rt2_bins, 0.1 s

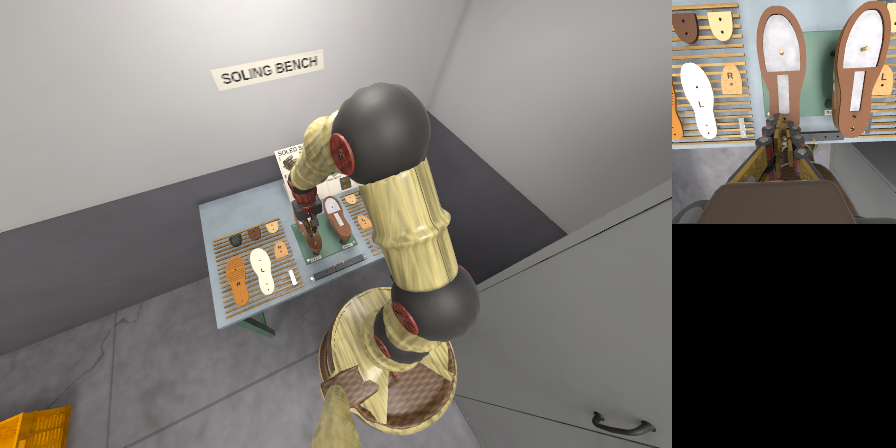R 485 65 195, -1 0 -100, -1 -100 0, 4. Base. Camera 42 164 955, 48 -22 -85, -41 -91 0

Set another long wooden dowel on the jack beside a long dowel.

0 128 128 126 128 128 128 255 128 128 128
